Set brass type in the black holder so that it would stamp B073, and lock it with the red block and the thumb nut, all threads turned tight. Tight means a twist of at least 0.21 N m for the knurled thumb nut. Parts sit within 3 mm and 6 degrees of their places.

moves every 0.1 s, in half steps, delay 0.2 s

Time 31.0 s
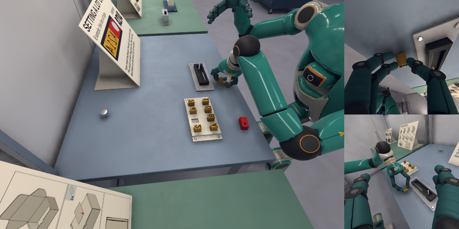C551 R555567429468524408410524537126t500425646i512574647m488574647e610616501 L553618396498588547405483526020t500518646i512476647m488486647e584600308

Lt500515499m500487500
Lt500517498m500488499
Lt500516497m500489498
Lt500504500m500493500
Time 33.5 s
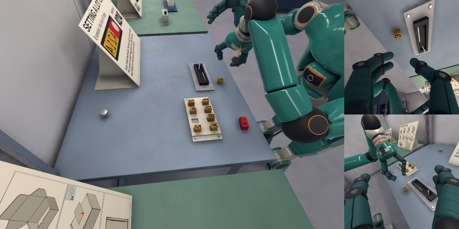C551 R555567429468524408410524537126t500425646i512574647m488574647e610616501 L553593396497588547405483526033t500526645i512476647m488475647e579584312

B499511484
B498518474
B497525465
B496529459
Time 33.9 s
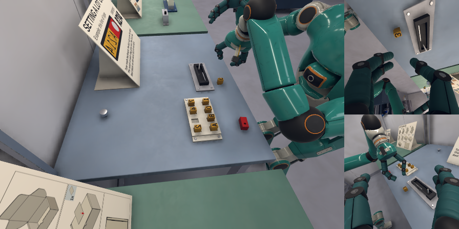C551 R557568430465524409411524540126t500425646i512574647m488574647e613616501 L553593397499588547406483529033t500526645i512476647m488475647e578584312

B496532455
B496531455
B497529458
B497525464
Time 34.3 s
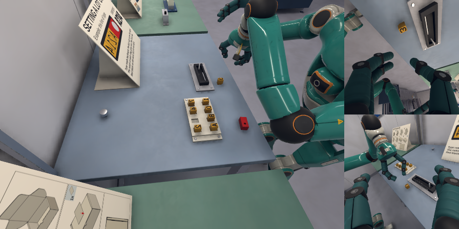C551 R567567431454524414417523551126t500425646i512574647m488574647e629616495 L559593399505588547410483541033t500526645i512476647m488475647e572584312

B498520472
B498512482
B499505492
hold
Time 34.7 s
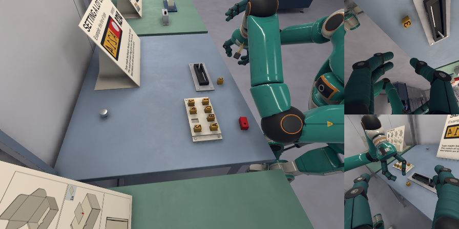C551 R574567431446524420423523559126t500425646i512574647m488574647e644616488 L562593400510588546415483550033t500526645i512476647m488475647e566584312

hold
hold
hold
hold
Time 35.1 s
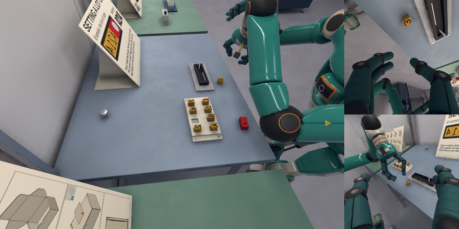C551 R574567432445524420423524560126t500425646i512574647m488574647e646616487 L563593401510588546415483550033t500526645i512476647m488475647e566584313

hold
L500502500501506504500t500499500i500501500
L498502500501512510500i500501500
L498504499500520516500i500500499
L498504499501526520500i500499500
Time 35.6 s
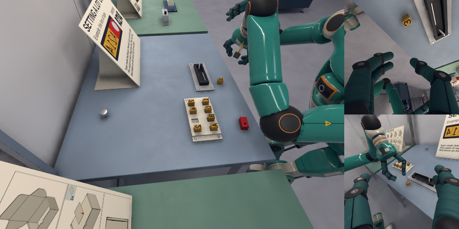C551 R574567432445524420423524560126t500425646i512574647m488574647e646616487 L563593401510588546416482552033t500525645i512476647m488475647e566584313

L496504499502530522500i500499500
L496504499502530522500
L496506499502528522500
L498506499502528522500
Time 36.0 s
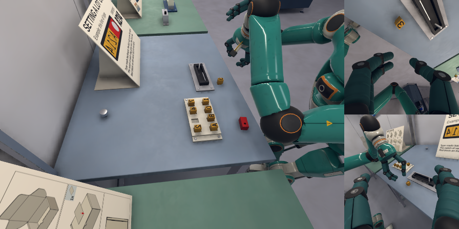C551 R574567432445524420423523560126t500425646i512574647m488574647e646616487 L562594401506589546431471566032t500525645i512476646m488475647e565583312

L498506499501530520500
L496506499501530520500
L496506499502528522500
L498506499502528522500
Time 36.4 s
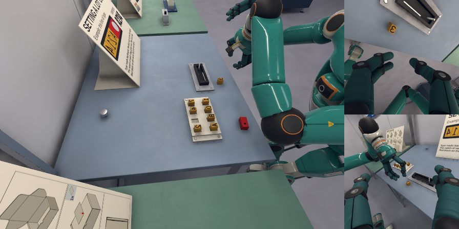C551 R574567432445524420423523560126t500425646i512574647m488574647e646616487 L561595400501589546453460579032t500525645i512476646m488475647e565583310

L498506499502528522500
L496504499502528522500
L496504499502530522500
L496506499502530522500
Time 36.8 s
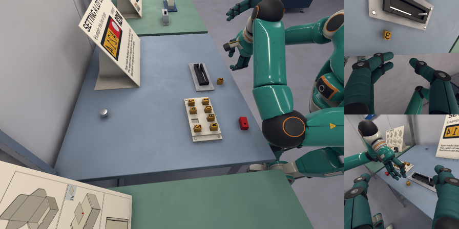C551 R574567432445524420423524560126t500425646i512574647m488574647e646616487 L560597400497588547479453586032t500525645i512476646m488475647e565583308

L498506499502528522500
L498506499501528520500
L496506499501530520500
L496506499502530522500
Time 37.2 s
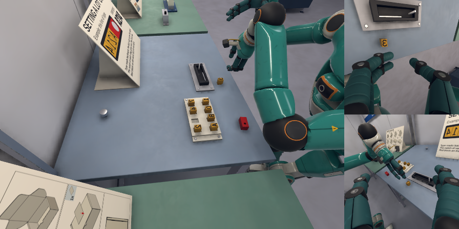C551 R574567432445524420423524560126t500425646i512574647m488574647e646616487 L559598400492587549507451587032t500525645i512476646m488475647e565583306

L495506497502528522500
L497506497502528522500
L498506499502528522500
L496506499502530522500
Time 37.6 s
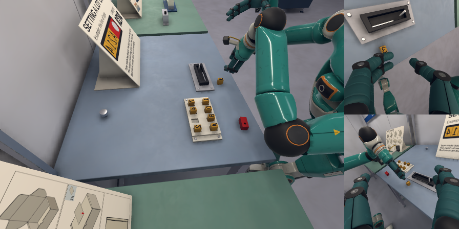C551 R574567432445524420423524560126t500425646i512574647m488574647e646616487 L558599400490585552534454582032t500525645i512476646m488475647e565584303

L496506499502530522500
L496506499501528520500
L496504499501528520500
L495504497502530522500
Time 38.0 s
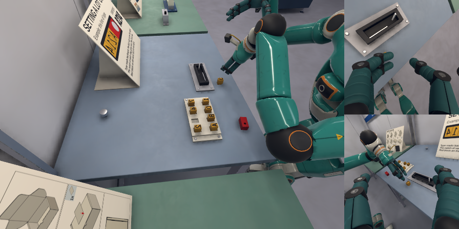C551 R574567432445524420423524560126t500425646i512574647m488574647e646616487 L557600400488582556559461571032t500525645i512476646m488475647e566585300

L497506497502530522500
L498508499502528522500
L496506499502528522500
L496506499502528522500
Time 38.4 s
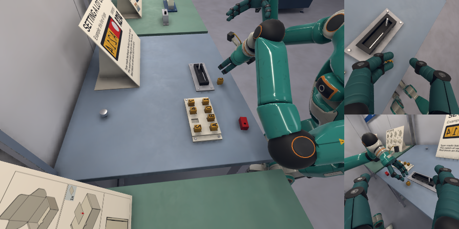C551 R574567432445524420423524560126t500425646i512574647m488574647e646616487 L557601399487580559579472555032t500525645i512476646m488475647e566586297

L496506499501530520500
L496506499501530520500
L495504497502528522500
L495504497502528522500
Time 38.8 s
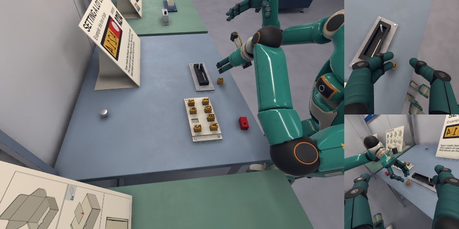C551 R574567432445524420423524560126t500425646i512574647m488574647e646616487 L556603399488577563592486536032t500525645i512476646m488475647e567587294

L496506499502530522500
L496506499502530522500
L496506499502528522500
L496506499501528520500
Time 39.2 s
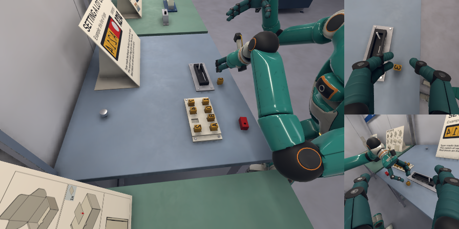C551 R574567432445524420423523560126t500425646i512574647m488574647e646616487 L555604399490574566599502514032t500525645i512476646m488475647e567588291

L495506497501530520500
L495504497503528520500
L496504499503522518500
L498502500501516512500
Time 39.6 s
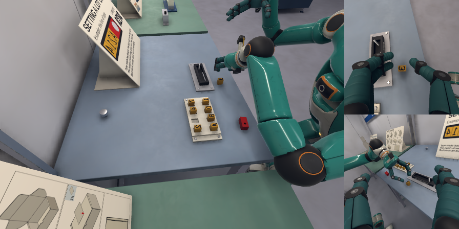C551 R574567432445524420423524560126t500425646i512574647m488574647e646616487 L554605399493572569598518491032t500525645i512476646m488475647e568589289

L498502500500508506500
hold
hold
hold
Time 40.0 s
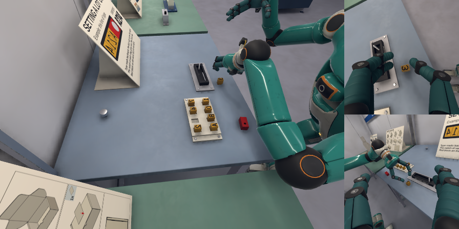C551 R574567432445524420423524560126t500425646i512574647m488574647e646616487 L553606398495571571594527480032t500525645i512476646m488475647e568590288

hold
L502500500
hold
L502500500
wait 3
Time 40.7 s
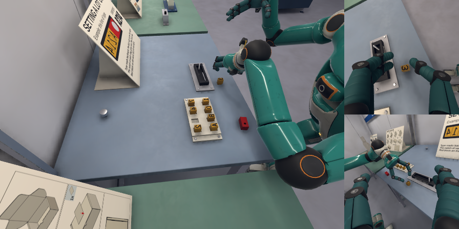C551 R574567432445524420423524560126t500425646i512574647m488574647e646616487 L554606398495571571594527480032t500525645i512476646m488475647e568590288

L500510500
L500522498
L500532498500498500500
L498538499
L498536499500498500500
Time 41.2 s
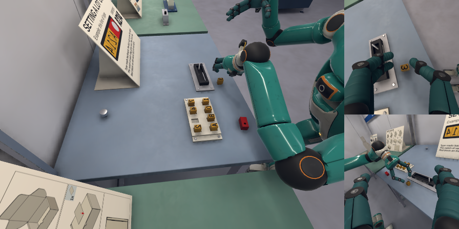C551 R574567432445524420423524560126t500425646i512574647m488574647e646616487 L554608398495571570594527480032t500525645i512476646m488475647e569591287

L500530498
L500520500
L500514500
L500508500
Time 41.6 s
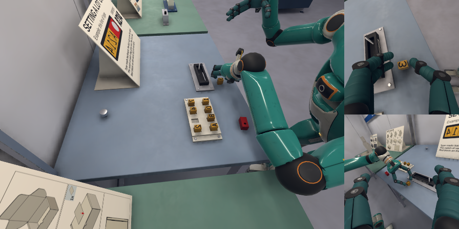C551 R574567432445524420423524560126t500425646i512574647m488574647e646616487 L553615398494571570594527481032t500525645i512476646m488475647e570595286

hold
hold
hold
Lt500493500m500510500
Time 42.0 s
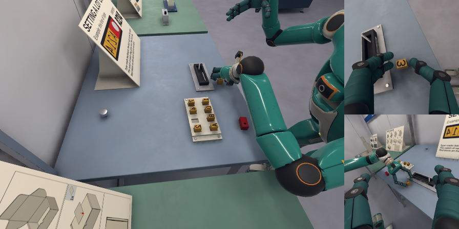C551 R574567432445524420423524560126t500425646i512574647m488574647e646616487 L553617398494571570594527481032t500525645i512476646m488475647e571596286

hold
hold
hold
Lt500498500m500504499
Lt500497500m500505499
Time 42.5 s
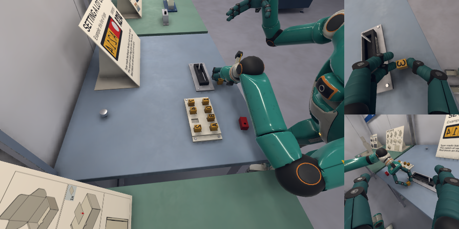C551 R574567432445524420423524560126t500425646i512574647m488574647e646616487 L553617398494571570594527481022t500519645i512476646m488483647e571596286

Lt500496500m500507499
Lt500495499m500508498
Lt500494499m500509498
Lt500494498m500509497
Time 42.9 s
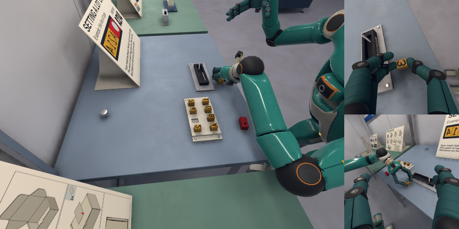C551 R574567432445524420423524560126t500425646i512574647m488574647e646616487 L553617398494571570594527481020t500518646i512476646m488485647e571596286

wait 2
L500490500
L500480500
L500464500
L502456500
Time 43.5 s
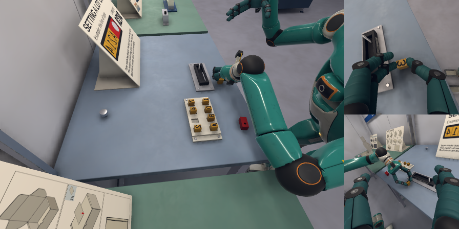C551 R574567432445524420423524560126t500425646i512574647m488574647e646616487 L553616398494571570594527481020t500518646i512476646m488485647e571596286

L500460500
L500472500
L500486500
hold
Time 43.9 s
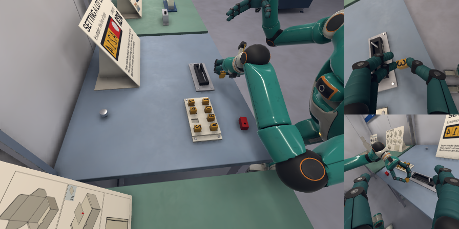C551 R574567432445524420423523560126t500425646i512574647m488574647e646616487 L553608398494571570594527481020t500518646i512476646m488485647e569591287

hold
L484488500500498502500
L463478501
L444482500502498500500
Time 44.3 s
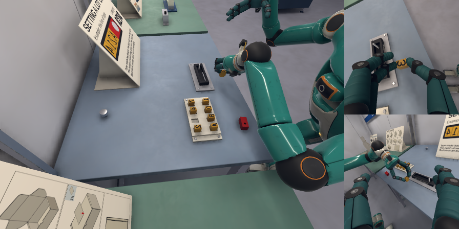C551 R574567432445524420423524560126t500425646i512574647m488574647e646616487 L553607398493571570594527481020t500518646i512476646m488485647e569590287

L432494501502496500500
L433504505500494502500
L444508506
L466506505
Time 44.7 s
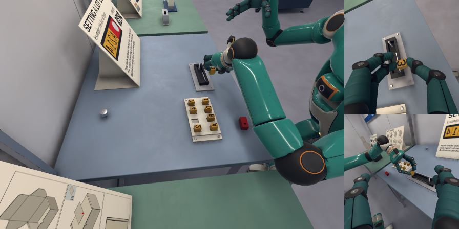C551 R574567432445524420423524560126t500425646i512574647m488574647e646616487 L542604398492570571595528483020t500518646i512476646m488485647e568588289

hold
hold
hold
L501508498501498504500
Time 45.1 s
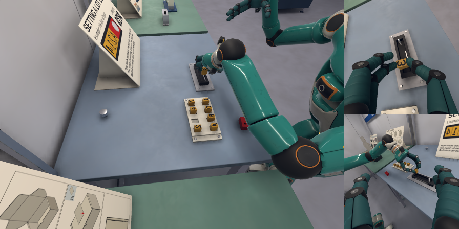C551 R574567432445524420423524560126t500425646i512574647m488574647e646616487 L534605399490570570595528485020t500518646i512476646m488485647e567588292

L503518497500498506500
L503526497
L501528498
L500526498
